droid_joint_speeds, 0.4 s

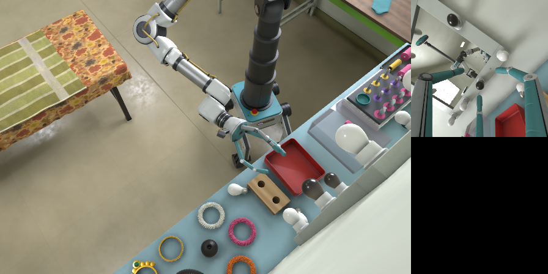R joints -1 57 -29 111 70 18 154, 632 -277 250, 89 45 8, 10 -2 -99, 88, tips 0 -50 200, 44 25 200, -44 25 200. Torso joints 479. Base. Camera 973 -588 1194, -46 12 -88, 32 95 -4

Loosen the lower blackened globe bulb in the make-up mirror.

[-0.20, -0.93, 0.68, 0.05, -0.10, -0.89, -0.68, 0.73, 0.000, 0.047, -0.007, -0.054, -0.032, -0.010, 0.054, -0.031, -0.010, 0.000, 0.000, 0.000, 0.000]
